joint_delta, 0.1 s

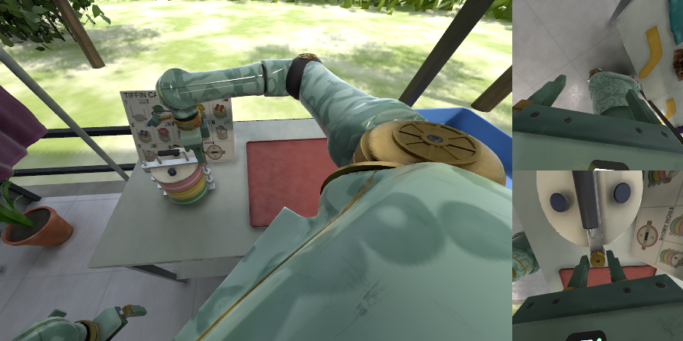R joints 89 46 -88 100 119 -107 33, 487 -231 990, 1 0 -100, 82 -57 1, 32. L joints 2 6 -9 112 56 -136 61, 343 218 769, 0 0 -100, 0 -100 0, 110. Torso joints 356. Base. Head -50 52. Camera 109 -58 1386, 40 -47 -78, -76 -65 0

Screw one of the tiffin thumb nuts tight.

R471500539501499472245500 B500500500
